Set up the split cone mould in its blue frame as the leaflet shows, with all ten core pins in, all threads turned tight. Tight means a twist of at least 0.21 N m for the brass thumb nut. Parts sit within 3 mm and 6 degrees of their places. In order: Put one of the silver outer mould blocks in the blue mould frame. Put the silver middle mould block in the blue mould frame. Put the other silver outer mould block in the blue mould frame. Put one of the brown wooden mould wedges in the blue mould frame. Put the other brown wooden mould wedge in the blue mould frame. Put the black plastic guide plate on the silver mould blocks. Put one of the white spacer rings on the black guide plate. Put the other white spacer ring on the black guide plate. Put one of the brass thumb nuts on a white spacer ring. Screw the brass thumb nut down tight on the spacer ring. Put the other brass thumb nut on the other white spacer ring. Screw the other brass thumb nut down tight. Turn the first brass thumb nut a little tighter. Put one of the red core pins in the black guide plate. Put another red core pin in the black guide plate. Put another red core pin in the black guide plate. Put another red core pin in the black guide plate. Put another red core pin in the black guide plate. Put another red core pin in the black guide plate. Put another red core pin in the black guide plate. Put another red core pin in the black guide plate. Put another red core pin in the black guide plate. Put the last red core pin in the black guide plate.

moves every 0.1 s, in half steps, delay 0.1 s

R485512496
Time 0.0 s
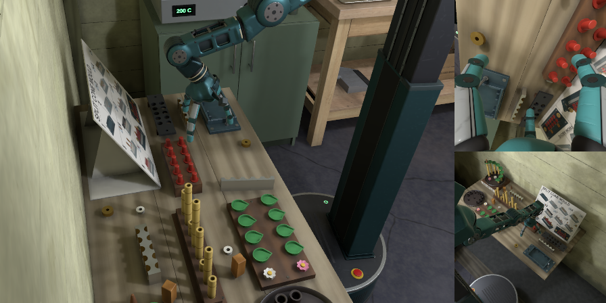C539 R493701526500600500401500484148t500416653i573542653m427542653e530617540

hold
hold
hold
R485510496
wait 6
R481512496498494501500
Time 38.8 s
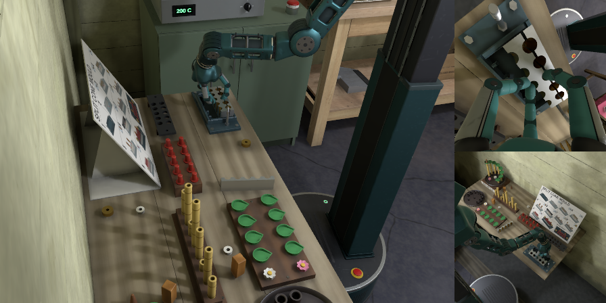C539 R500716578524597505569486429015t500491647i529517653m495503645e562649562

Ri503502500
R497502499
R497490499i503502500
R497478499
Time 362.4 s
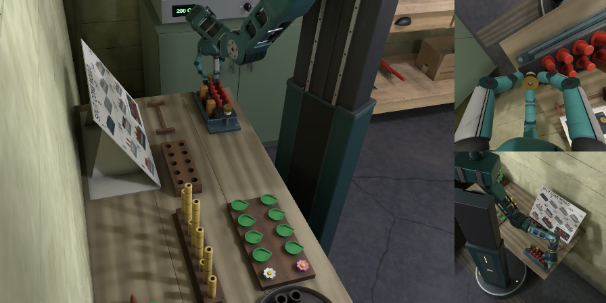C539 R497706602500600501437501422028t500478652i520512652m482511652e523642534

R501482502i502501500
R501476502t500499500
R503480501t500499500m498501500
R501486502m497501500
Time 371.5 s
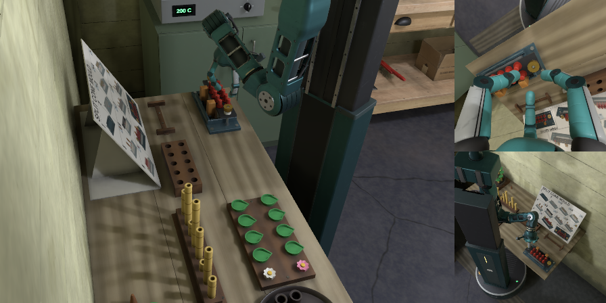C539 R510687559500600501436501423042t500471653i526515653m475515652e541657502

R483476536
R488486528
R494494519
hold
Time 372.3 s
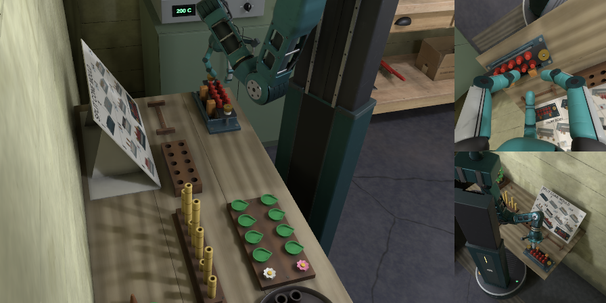C539 R507683565500600501436501423042t500471653i526515653m475515652e536655508

hold
hold
hold
hold
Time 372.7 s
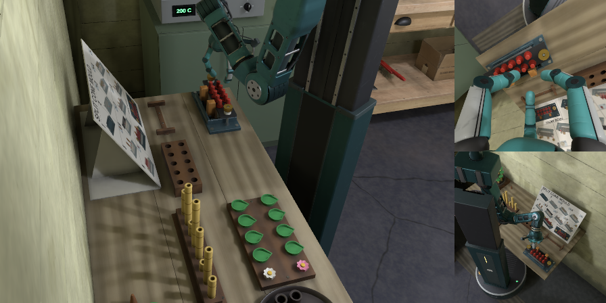C539 R507683565500600501436501423042t500471653i526515653m475515652e536655508

done
